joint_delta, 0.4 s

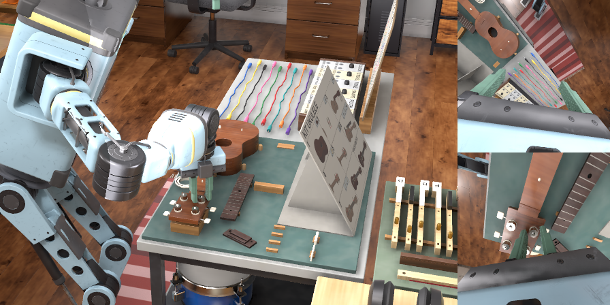R joints 94 60 -85 128 -104 87 -43, 380 -254 883, 0 0 -100, 93 36 0, 26. L joints 151 58 -90 114 123 -110 87, 366 282 1210, 0 0 -100, -42 91 0, 110. Torso joints 438. Base. Camera 494 -1782 1878, -3 87 -49, 100 4 1

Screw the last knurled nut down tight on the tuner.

R500500500500500500490474 B500500500
